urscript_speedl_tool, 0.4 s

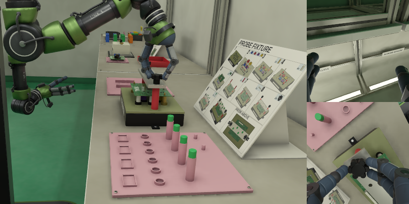R 23 173 892, 0 100 0, -92 0 38, 29, tips 0 -24 146, 12 22 147, -12 22 147. L -393 353 1439, 86 -31 41, -47 -14 87, 126, tips 0 75 145, 12 -74 147, -12 -74 147. Base. Camera 325, 2 28 96, 100 -6 0

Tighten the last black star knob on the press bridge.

speedl(in_tool([-0.001, 0.000, 0.003, 0.00, 0.00, 0.49]), a=5) # right
rq_move(231) # right
set_thumb([0.000, 0.048, -0.021]) # right
set_index([0.000, -0.042, -0.014]) # right
set_middle([0.000, -0.041, -0.014]) # right
speedl(in_tool([0.000, 0.000, 0.000, 0.00, 0.00, 0.00]), a=5) # left
rq_move(0) # left
set_thumb([0.000, 0.000, 0.000]) # left
set_index([0.000, 0.000, 0.000]) # left
set_middle([0.000, 0.000, 0.000]) # left
set_base([0.000, 0.000, 0.000])
